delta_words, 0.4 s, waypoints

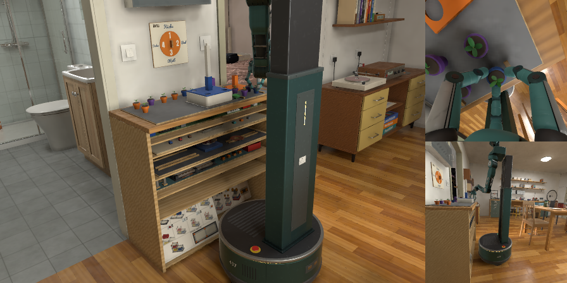R 230 443 1953, -1 99 12, 92 6 -40, 34, tips 0 -25 152, 23 13 152, -21 12 152. Base. Camera 1307, -2 37 93, 100 4 0

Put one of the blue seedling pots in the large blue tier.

R left 9 up 39 near 2 tipaway 0 close 15t500507497i490494496m510494496 B500500500
